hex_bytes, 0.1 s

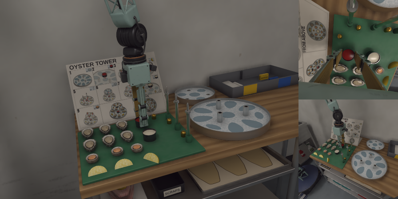R -74 455 911, 0 100 0, 30 0 -95, 53. Base. Camera 505, -3 38 92, 100 9 0

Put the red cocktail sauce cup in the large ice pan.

80580571D800800800B84800800800
